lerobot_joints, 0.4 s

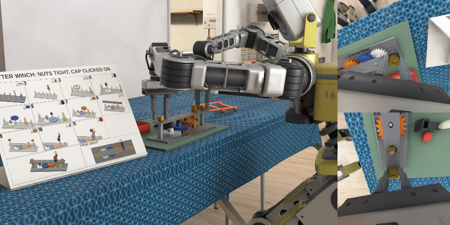R joints 116 32 -108 108 -70 80 164, 400 -102 92, 0 0 -100, 100 -6 0, 27. L joints 96 36 -86 96 96 -98 -167, 458 148 92, -1 1 -100, 72 69 0, 28. Torso joints 241. Base. Camera -129 1415 367, 40 -90 -19, -92 -40 0
{"right_j1.pos": 115.9, "right_j2.pos": 32.3, "right_j3.pos": -108.2, "right_j4.pos": 108.4, "right_j5.pos": -70.4, "right_j6.pos": 80.0, "right_j7.pos": 164.2, "right_grip.pos": 24, "left_j1.pos": 95.8, "left_j2.pos": 36.5, "left_j3.pos": -85.6, "left_j4.pos": 95.8, "left_j5.pos": 95.8, "left_j6.pos": -97.9, "left_j7.pos": -166.5, "left_grip.pos": 26, "t1.pos": 241.3, "forward.pos": 0.0, "left.pos": 0.0, "turn_left.pos": 0.0}

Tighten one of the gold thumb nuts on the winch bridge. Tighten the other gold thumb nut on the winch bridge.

{"right_j1.pos": 112.5, "right_j2.pos": 33.1, "right_j3.pos": -104.2, "right_j4.pos": 108.4, "right_j5.pos": -72.6, "right_j6.pos": 82.9, "right_j7.pos": 129.8, "right_grip.pos": 37, "left_j1.pos": 95.5, "left_j2.pos": 36.7, "left_j3.pos": -85.2, "left_j4.pos": 95.8, "left_j5.pos": 95.8, "left_j6.pos": -97.9, "left_j7.pos": -131.4, "left_grip.pos": 38, "t1.pos": 241.3, "forward.pos": 0.0, "left.pos": 0.0, "turn_left.pos": 0.0}
